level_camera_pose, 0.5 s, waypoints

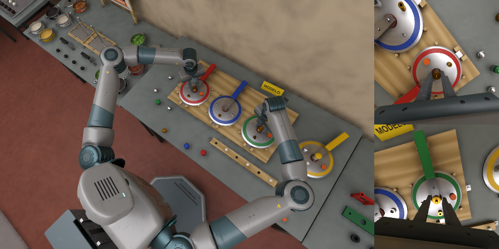R 250 1050 383, 0 100 0, 48 0 -88, 36. L -89 1051 649, 0 100 0, -94 -1 -35, 26. Base. Camera 1961, -11 92 37, 99 12 0
R563763346500600500548500412036 L478763412500600500406499465026 B500500500

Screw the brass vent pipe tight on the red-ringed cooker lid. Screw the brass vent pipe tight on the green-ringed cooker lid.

R563763346500600500543500410000 L478763412500600500405499470000
